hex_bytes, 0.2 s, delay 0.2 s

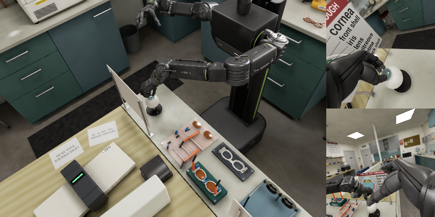R -149 663 1009, 23 42 -88, -83 -39 -40, 81, tips 13 -10 103, 18 89 104, 3 90 105, -11 90 102, -24 88 86. L -179 893 772, 0 100 0, 100 0 3, 14, tips 12 -26 104, 20 -53 105, 5 -53 105, -8 -34 56, -18 -33 50. Base. Camera 1021, -10 79 60, 99 13 0

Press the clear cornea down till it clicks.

8047FB7FC80080080000080080080080080080080080080080080080080080080080380784B800800800D0D800800800800800800800800800800800800800800800800800800
